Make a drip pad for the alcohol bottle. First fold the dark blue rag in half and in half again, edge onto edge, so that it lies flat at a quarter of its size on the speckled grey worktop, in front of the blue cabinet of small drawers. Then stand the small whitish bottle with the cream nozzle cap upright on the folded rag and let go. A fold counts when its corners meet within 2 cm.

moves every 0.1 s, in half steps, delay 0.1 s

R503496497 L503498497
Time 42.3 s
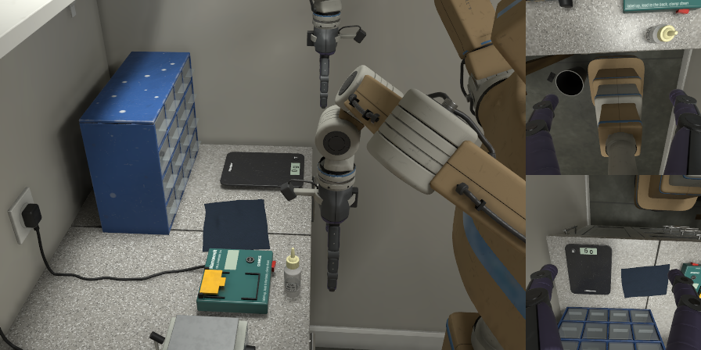C532 R534632551500600500493500400126t500426646i500574647e589559548 L529657437500600500507500600126t500575646i500426647e546574386

R503498501
R505498513501502504500
R508502531503504507500
R513506553504506511500
R518512572509508516500
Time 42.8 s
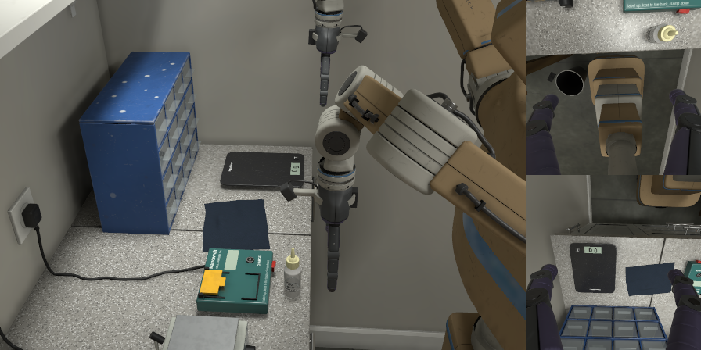C532 R534633557497600501491501400126t500426646i500574647e591560550 L529658437500600500507500600126t500575646i500426647e546574386

R524520585509510518500
R527534595510510520500
R527550595511510522500
R524568587512510523500
R517582569512508523500
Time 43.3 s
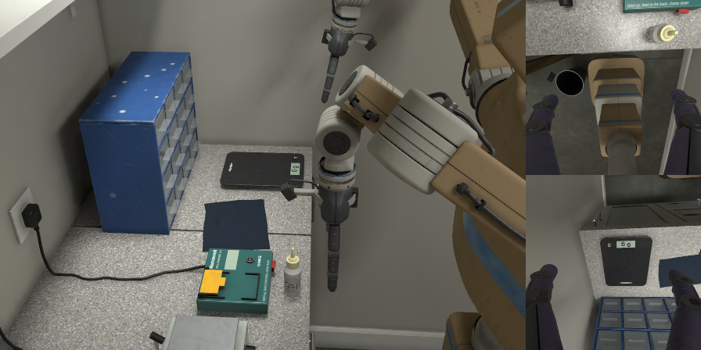C532 R539642581480598509482505402126t500426646i500574647e605571564 L529657437500600500507500600126t500575646i500426647e546574386

R502598547512504523500e540618555
R482606520509500522500e525630546
R459606490510496524500e505638533
R436594459510492524500e488636518
R414582427510488526500e464636506
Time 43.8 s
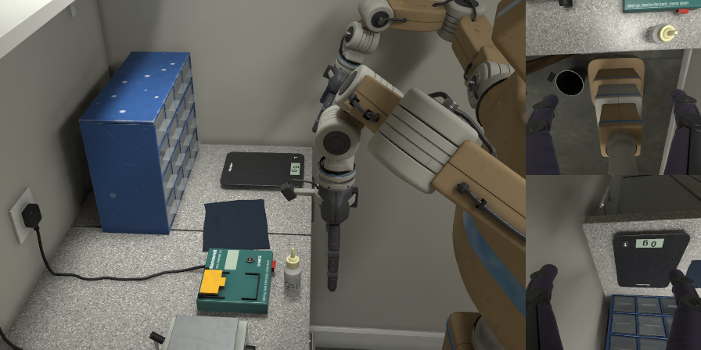C532 R534669588460590515480508402126t500425646i500574647e615601577 L529658437500600500507500600126t500575646i500426647e546574386

R403558403511484528500e447622491
R391528384512482530500e431610478
R397506378515486531500e423592469
R404484379519490531500e419572464
R422466393518494529500e425552463
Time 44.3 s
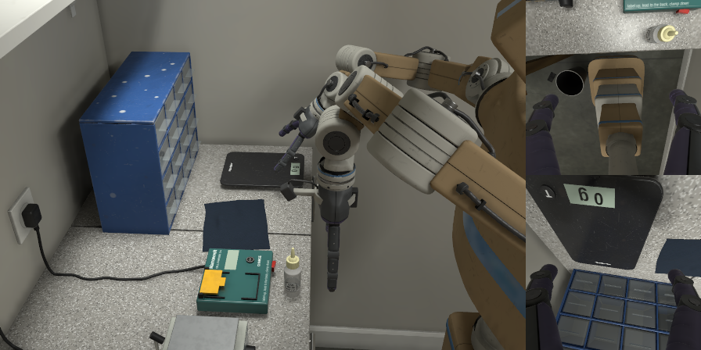C532 R507679561437576518490515402126t500426646i500574647e600631574 L529658437500600500507500600126t500575646i500426647e546574386

R440456410518496527500e434534464
R456454427514496524500e449524469
R471458443513498521500e460514475
R481466458509500516500e469508482
R490476474504500509500
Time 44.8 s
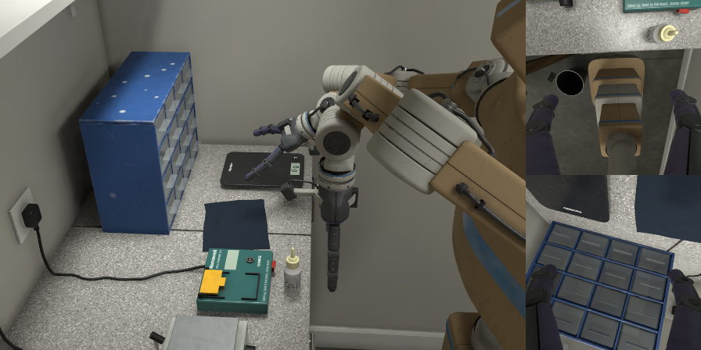C532 R493669542422558525489526404126t500426646i500574647e583640565 L529657437500600500507500600126t500575646i500426647e546574386

hold
hold
hold
hold
R504494494
R506492493
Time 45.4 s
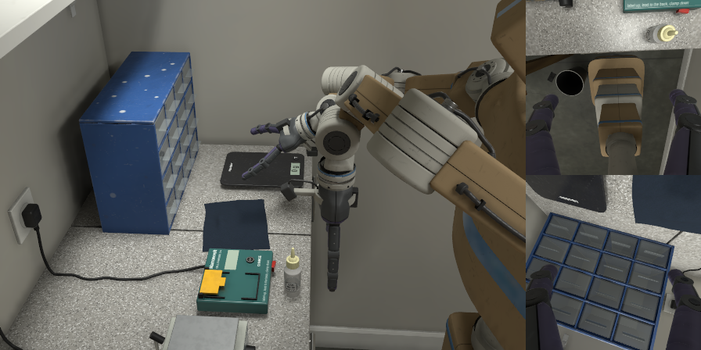C532 R492668540421555525488527404126t500426646i500574647e581640563 L529657437500600500507500600126t500575646i500426647e546574386

R506490493501500502500
hold
hold
hold
Re499508496
Re499524487
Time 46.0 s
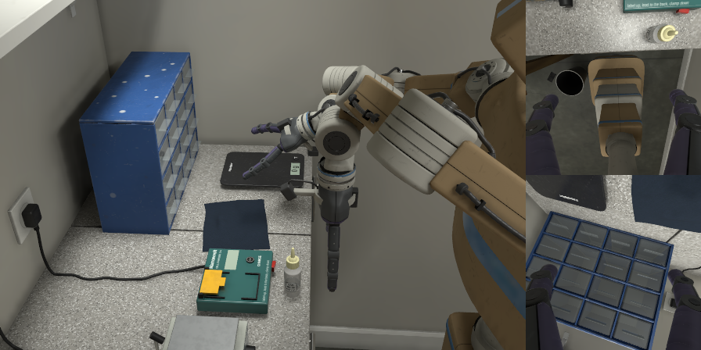C532 R492667539420555525488527404126t500426646i500574647e581640563 L529657437500600500507500600126t500575646i500426647e546574386

Re500538478
Re498544473
Re497544471
R503496497502500499500e497532477
Re499514487
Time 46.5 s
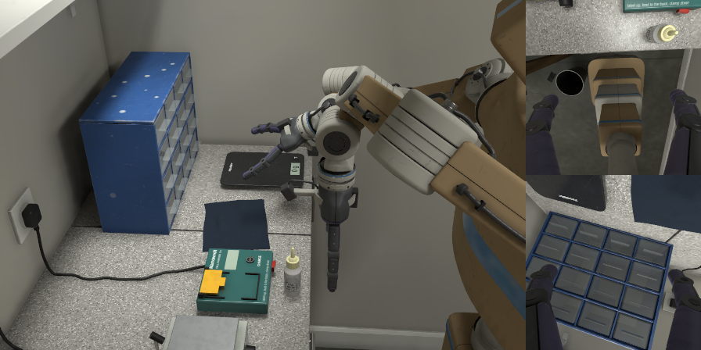C532 R492667539420555525489526404126t500426646i500574647e580649558 L529657437500600500507500600126t500575646i500426647e546574386

R503494497
hold
hold
R495490476497496499500t500507500i500493500e480448521
R495496472494496491500t500512500i500488500e467400537
R499506477493500483500t500511500i500489500e458390525
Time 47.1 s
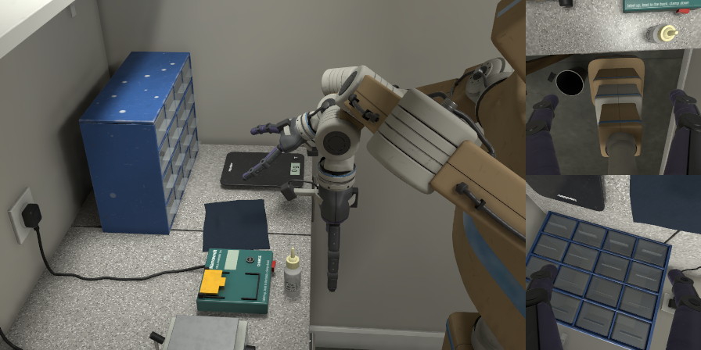C532 R491667537420555524490526404126t500427646i500572647e579646558 L529658437500600500507500600126t500575646i500426647e546574386

R498510473492500480500t500509500i500489500e457406505
R494510464490498476500t500507500i500489500e452424487
R492512458490496474500i500489500e453440474
R493514455490496474500t500505500i500489500e456456472
R490516454490496474500t500506500i500489500e458468465
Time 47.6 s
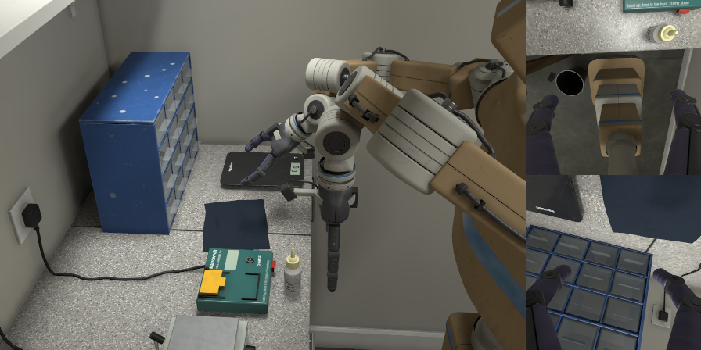C532 R489671529431570518495521402095t500443646i500554647e567624559 L529658437500600500507500600126t500575646i500426647e546574386

R490518454490496474500t500507500i500489500e461478462
R489518452490496474500t500508500i500489500e460476460
R492520454490496476500t500508500i500489500e465480462
R492522454491496478500t500508500i500488500e465480456
R489522452492496480500t500508500i500488500e466478453
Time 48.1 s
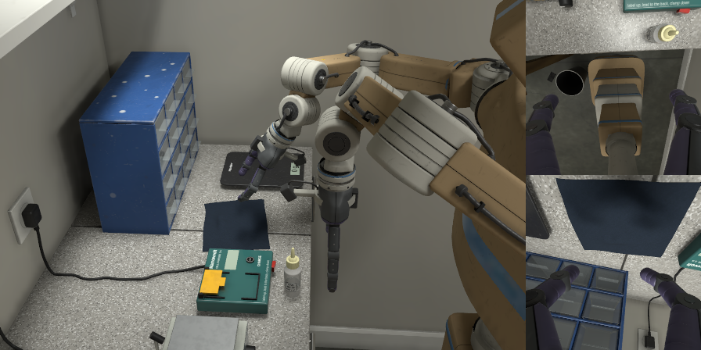C532 R487677518449586509502512401069t500453646i500538647e557617550 L529658437500600500507500600126t500575646i500426647e546574386

R490528454492496480500t500508500i500488500e467488451
R491526456491498482500t500511500i500494500e469488450
R492526460491498484500t500512500i500495500e475492454
R493522466494498485500t500513500e477492453
R495520472496498489500t500504499i500492498e478492457
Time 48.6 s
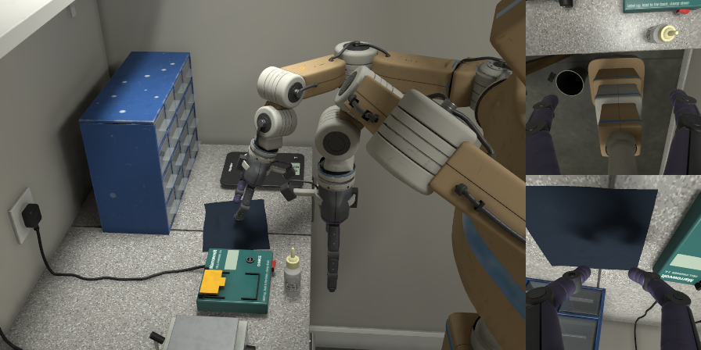C532 R484685506465594501506503400041t500467647i500525647e549613538 L529657437500600500507500600126t500575646i500426647e546574386

R498514479497498493500t500512496i500480493
R498506484498498494500t500503500i500501500
R503506490499500496500
Ri500511503
hold
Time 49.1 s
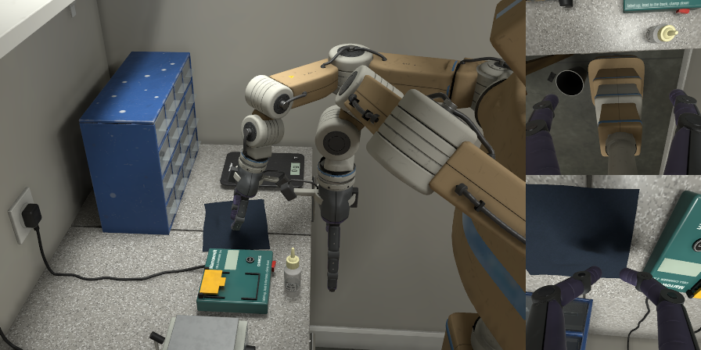C532 R483689501472596498508500400024t500478646i500518646e546612530 L529657437500600500507500600126t500575646i500426647e546574386

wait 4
R502498499
hold
hold
R504496499
hold
R504506499
R504522499500498500500
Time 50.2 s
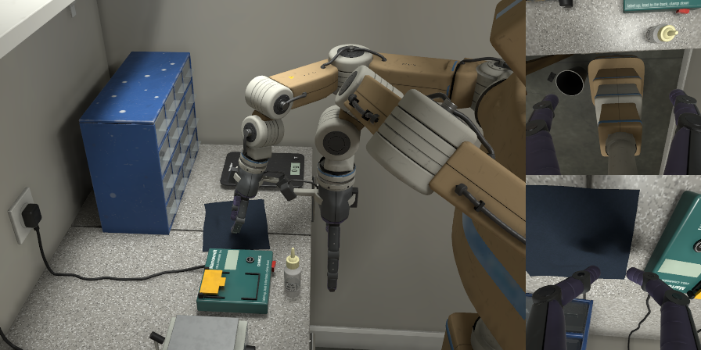C532 R483689502472596498507500400030t500477646i500523646e546612531 L529657437500600500507500600126t500575646i500426647e546574386

R504534499
R503536497
R505532496
R504526499500500500500
R504518499
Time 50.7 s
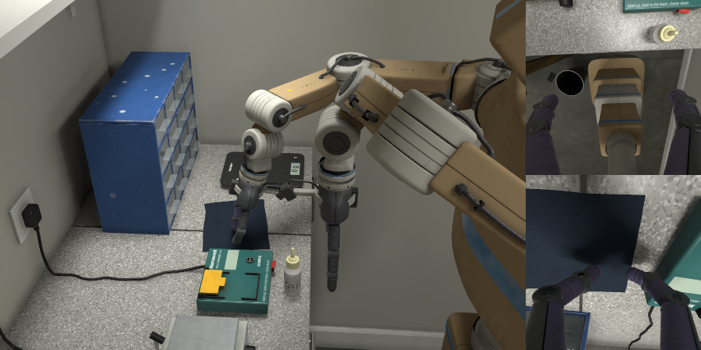C532 R483698501472596498508500400030t500477646i500523646e546617530 L529658437500600500507500600126t500575646i500426647e546574386

R503512497
R503508497
R504504499
hold
hold
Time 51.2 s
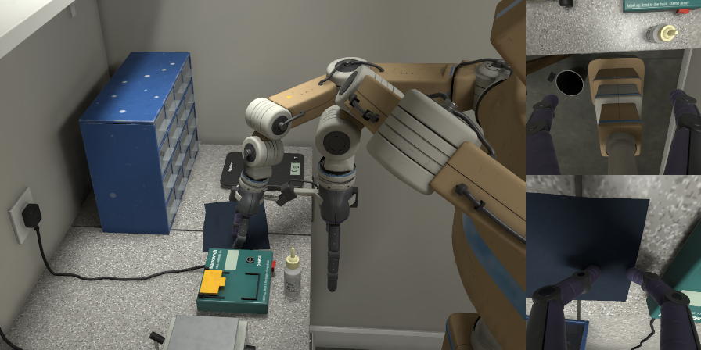C532 R483702501472596498508500400030t500477646i500523646e546619530 L529657437500600500507500600126t500575646i500426647e546574386

R504502500t500504499i500495499
R503502503499502498500t500511496i500485495
R503502503t500521492i500471488
R504500500t500529486i500461477
R503498503t500524488i500467480
R503496503t500516493i500479489
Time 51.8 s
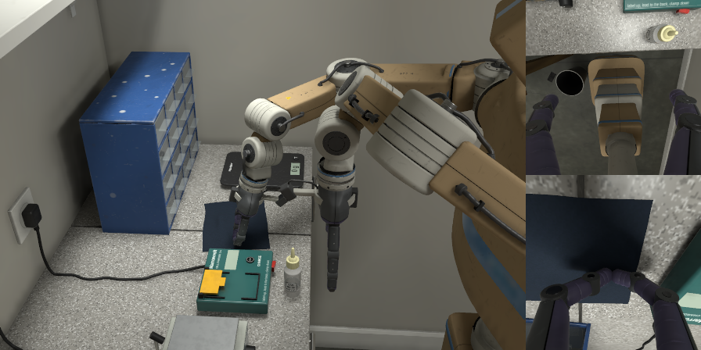C532 R483702502473596498507500400000t500492641i500503639e546620529 L529658437500600500507500600126t500575646i500426647e546574386

R503496503t500492505i500512508
R503496503t500496503i500504504
R501496504t500495504i500508506
R501498504t500501500i500495499
R501498504t500510496i500482492
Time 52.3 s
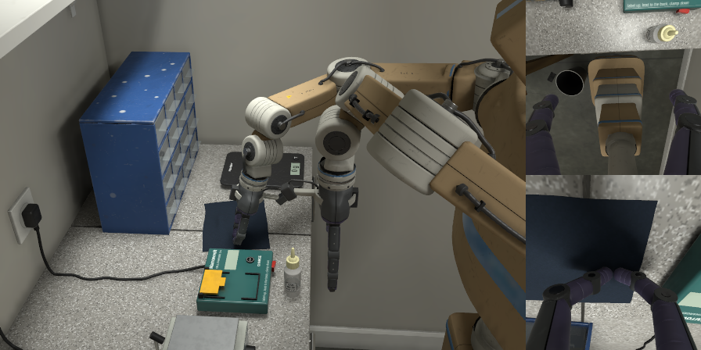C532 R483702503473596497507499400001t500491644i500508645e546619530 L529657437500600500507500600126t500575646i500426647e546574386

R504500505t500520489i500470481
R503498503t500527483i500463471
R503498503
Rt500498503i500501503
Rt500498503
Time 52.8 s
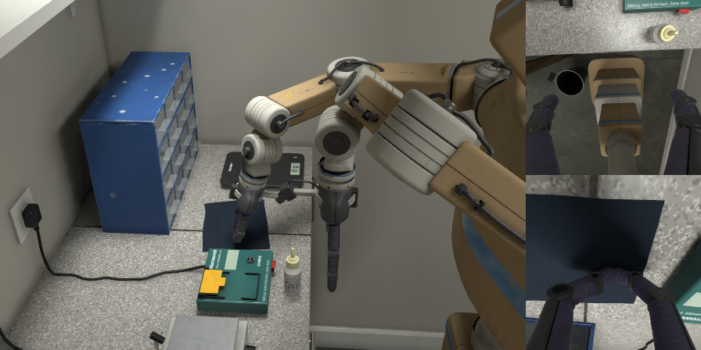C532 R483702505473596498508500400000t500494643i500504643e547620531 L529658437500600500507500600126t500575646i500426647e546574386

hold
Rt500502501i500497501
R503496501t500503501i500496501
R503490503
R503482507t500506500i500494500
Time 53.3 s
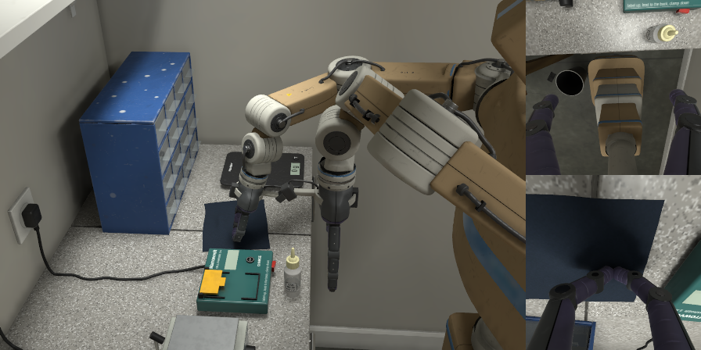C532 R483701505473596498507500400000t500493646i500506647e547619531 L529657437500600500507500600126t500575646i500426647e546574386

R503472512t500506497i500490495
R502468516t500520489i500471483
R500466522t500531480i500457467
R502468525498500501500t500502499i500499498
R501472523494500500500i500499499
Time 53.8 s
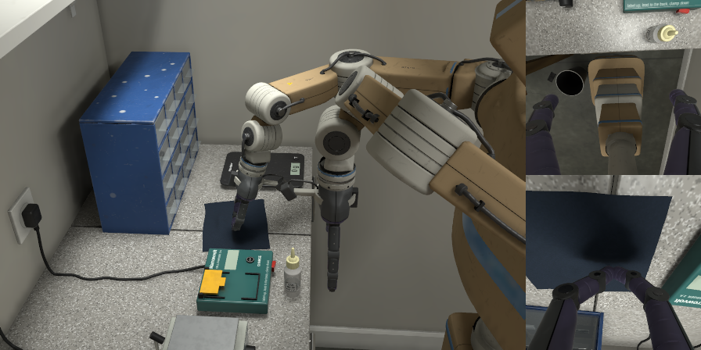C532 R482696509473596498507500400000t500495646i500505648e548616534 L529657437500600500507500600126t500575646i500426647e546574386

R502482514
Rt500515492i500476487
Rt500515493i500477488
Rt500511495i500483491
Rt500506497i500489495
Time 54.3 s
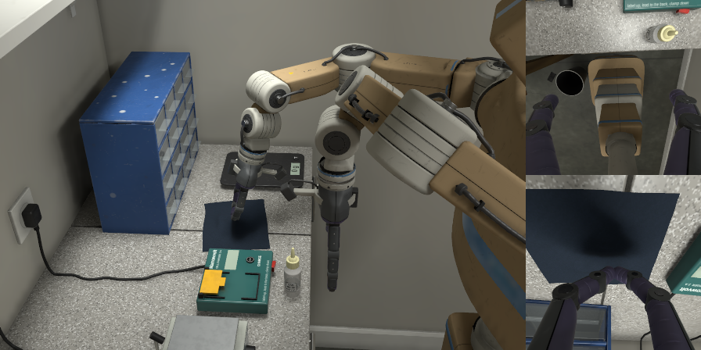C532 R482692513473596495507497400000t500495646i500506648e549614537 L529657437500600500507500600126t500575646i500426647e546574386

Rt500501498i500495497
Rt500500499i500497498
Rt500501499i500496498
Rt500503498i500495497
R504498494t500498499i500500498
R504500490t500486500i500513500
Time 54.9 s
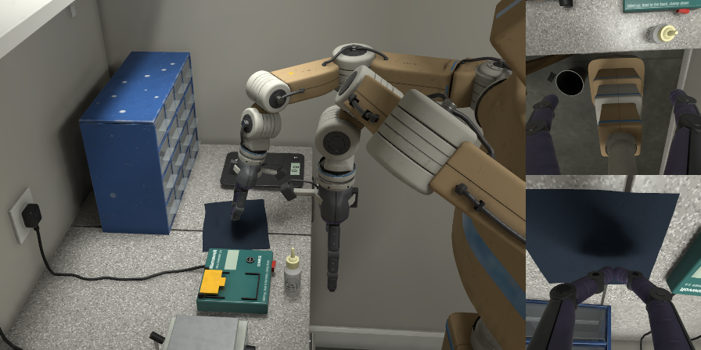C532 R482692513473596495507497400000t500493646i500506647e549614537 L529657437500600500507500600126t500575646i500426647e546574386

R504502483502500499500t500477501i500523501
R504502479504500500500t500479501i500523501
R506504476i500515500
R506506476504498500500
R504506479
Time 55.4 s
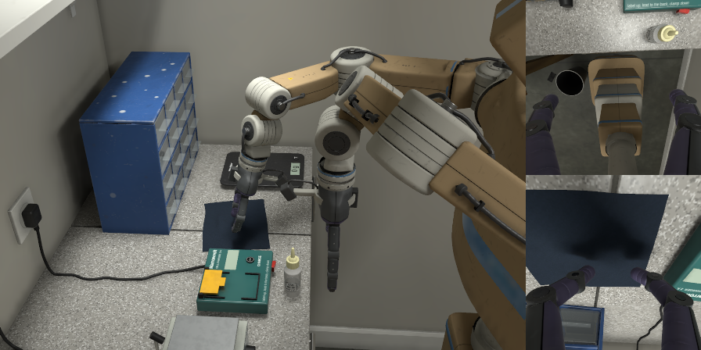C532 R482694508473596497507499400043t500470646i500529647e548615535 L529657437500600500507500600126t500575646i500426647e546574386

R504508479503500501500i500500499
R504508479503500501500t500501500i500499500
R504510479
R504510479503500501500i500499500
R504510483
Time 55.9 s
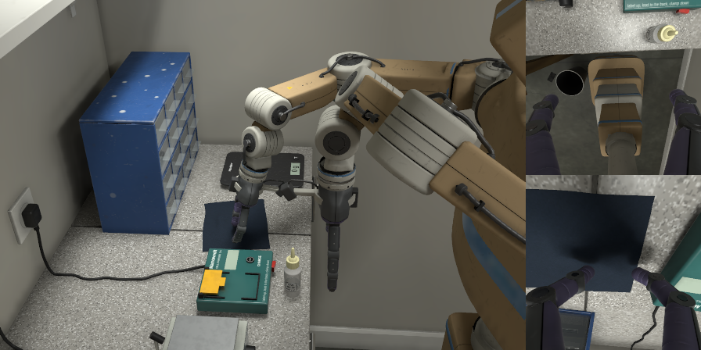C532 R483697503473596499508501400043t500470646i500530647e546617531 L529657437500600500507500600126t500575646i500426647e546574386

R503506486502500499500
R504504490
R504506494
R503510497
R503510497
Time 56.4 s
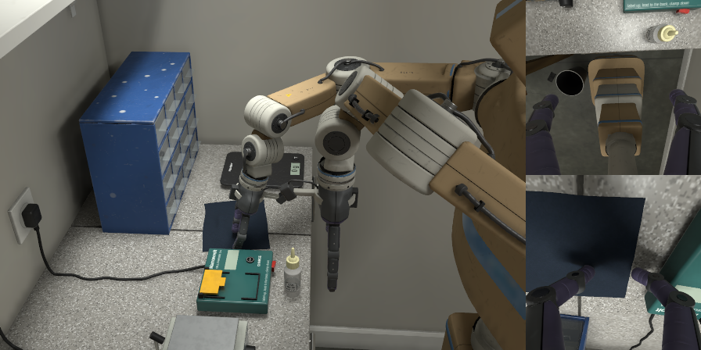C532 R483700501473596500508502400043t500470646i500529647e546618528 L529657437500600500507500600126t500575646i500426647e546574386

R504510499
R504508499
R504508499
R504508500
Rt500503500i500499501
